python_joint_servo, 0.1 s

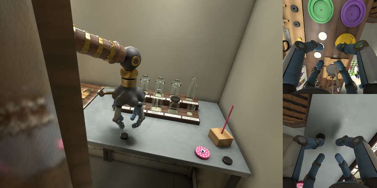R joints -80 65 129 113 -49 -69 -20, 450 -122 61, 0 0 -100, 87 -50 0, 52, tips 0 -36 179, 35 0 179, 0 36 179, -36 0 179. L joints 72 59 -104 108 56 -88 85, 574 355 167, 0 0 -100, -71 -71 0, 59, tips 0 39 179, 40 0 179, 0 -39 179, -39 0 179. Torso joints 510. Base. Camera -99 -190 493, 88 3 -47, 7 -99 7
right.servo_j([-1.399, 1.138, 2.248, 1.979, -0.852, -1.204, -0.355])
right.gripper.move(0.052)
right.move_thumb(0.000, -0.036, 0.179)
right.move_index(0.035, 0.000, 0.179)
right.move_middle(0.000, 0.036, 0.179)
right.move_ring(-0.036, 0.000, 0.179)
left.servo_j([1.263, 1.032, -1.810, 1.883, 0.984, -1.536, 1.482])
left.gripper.move(0.059)
left.move_thumb(0.000, 0.039, 0.179)
left.move_index(0.040, 0.000, 0.179)
left.move_middle(0.000, -0.039, 0.179)
left.move_ring(-0.039, 0.000, 0.179)
torso.move(0.510)
base.move(0.000, 0.000, 0.000)

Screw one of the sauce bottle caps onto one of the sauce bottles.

right.servo_j([-1.462, 1.120, 2.310, 1.989, -0.801, -1.188, -0.396])
right.move_middle(0.000, 0.036, 0.178)
right.move_ring(-0.037, 0.000, 0.179)
left.servo_j([1.261, 1.031, -1.810, 1.881, 0.983, -1.535, 1.481])
left.move_middle(0.000, -0.040, 0.179)
left.move_ring(-0.040, 0.000, 0.179)
